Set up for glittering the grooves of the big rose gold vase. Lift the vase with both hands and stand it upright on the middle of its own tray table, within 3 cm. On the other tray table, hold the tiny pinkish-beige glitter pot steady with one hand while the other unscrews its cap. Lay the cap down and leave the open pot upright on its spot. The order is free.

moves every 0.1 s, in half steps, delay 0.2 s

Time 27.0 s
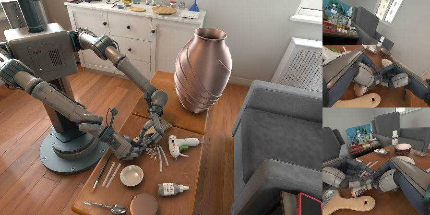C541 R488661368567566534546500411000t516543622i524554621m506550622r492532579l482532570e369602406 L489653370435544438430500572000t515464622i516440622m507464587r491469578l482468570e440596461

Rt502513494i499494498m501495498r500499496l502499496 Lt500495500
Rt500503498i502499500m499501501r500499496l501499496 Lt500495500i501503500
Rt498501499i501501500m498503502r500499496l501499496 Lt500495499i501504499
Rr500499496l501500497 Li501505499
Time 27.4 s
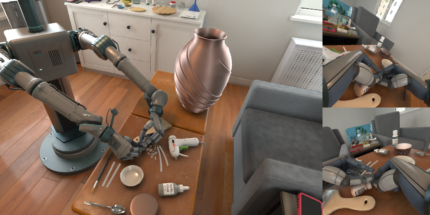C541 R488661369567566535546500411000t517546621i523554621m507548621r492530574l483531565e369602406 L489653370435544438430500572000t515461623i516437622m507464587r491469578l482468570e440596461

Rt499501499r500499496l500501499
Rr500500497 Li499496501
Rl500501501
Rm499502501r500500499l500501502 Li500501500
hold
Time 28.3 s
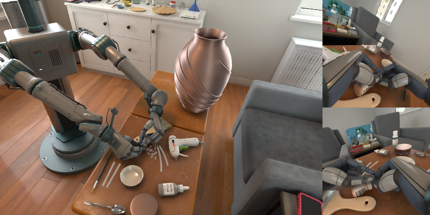C541 R488660369567566535546499411000t516545621i524555621m505549622r492529570l483531562e369602406 L489653370435544438430500572000t516460622i516442621m507463587r491469578l482468570e440596461

R476482485t499474501i500517501m500521501r500501503l500500502 L502474502t500508500
R462472475i499515500m501519500r500501503l500500502 L503464505
R446468466i499507499m501510500r500501503l500501502 L501460506
R434472459t500497500r500501503l500501502 L503464504
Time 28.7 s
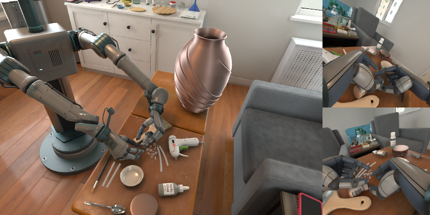C541 R484658366567566534546499411033t515523622i525572624m504570623r491530574l482531565e367599404 L489649370435544438430500572014t515476622i515429623m507464587r491469578l482468570e440594461

R427476452m501501500r500500503l500501505 L503468504
R425478452 L503474504
R425480452t500501500m501499499r500500501 L500484502
R427480454502498502500 L500490500
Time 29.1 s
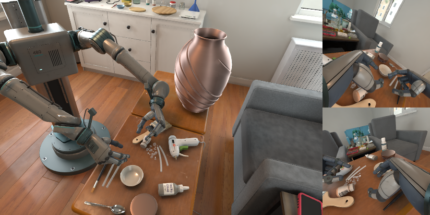C541 R469652357567566534546499411044t515518622i524577623m506577623r491531578l482532569e354590396 L490641371435544438430500572015t515477622i515429623m507464587r491469578l482468570e438589461

R434482459 L500496500
R446486466
R464490477
R481494488
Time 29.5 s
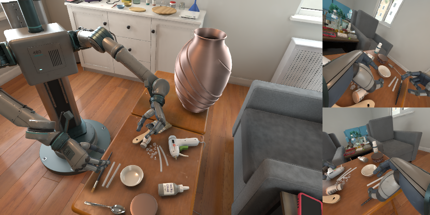C541 R454648348567566535547500412043t515519622i524577623m506576622r491531579l482532570e340587389 L490639372435544438431500572015t515477622i515429623m507464587r491469578l482468570e438588462

R493498495
hold
hold
hold
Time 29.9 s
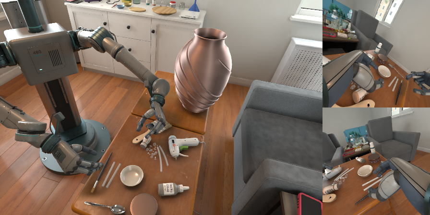C541 R450647346567566536547500412043t515519622i524577623m506576622r491531579l482532570e335587387 L490639372435544438431500572015t515477622i515429623m507464587r491469578l482468570e438588462

hold
L500502498500500498500
L498506492501498494500
L497510484502498489500e498500498
L498512480505496487500e498498498
L499516476507494482500e495498495
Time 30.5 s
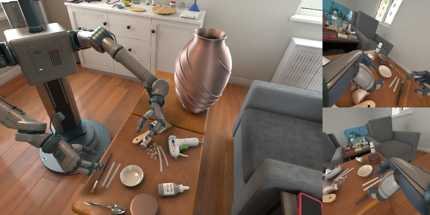C541 R450647346566566536547500412043t515519622i524577623m506576622r491531579l482532570e335587387 L490640371437545437430501572015t515477622i515429623m507464587r491469578l482468570e437588461

L496520470505494476500e489498494
L495522466506494472500e491500494
L496522462510492469500e488500492
R500500500 L496522460511490467500e486500491
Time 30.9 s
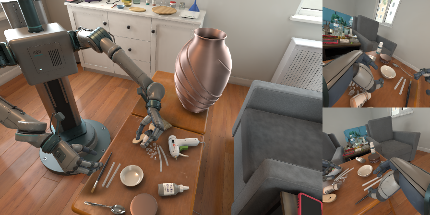C541 R450647346566566536547500412043t515519622i524577623m506576622r491531579l482532570e335587387 L490644365446556437428508569015t515477622i515429623m507464587r491469578l482468570e436588460

L494520462511488465500e484496491
L494518462513488465500e484498491
L495516464517486462500e483500489
L493514467518486461500e481500490
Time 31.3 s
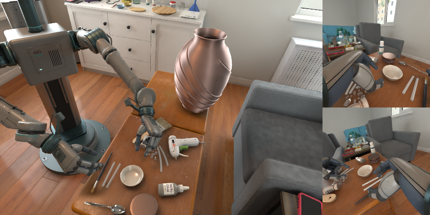C541 R450647346566566536547500412043t515519622i524577623m506576622r491531579l482532570e335587387 L489650356469573439427522565015t515477622i515429623m507464587r491469578l482468570e434588459

L490508471518484461500e481498490
L491504477520484461500e480498492
L491500486523484463500e481500490
L494494493524480466500e482500492
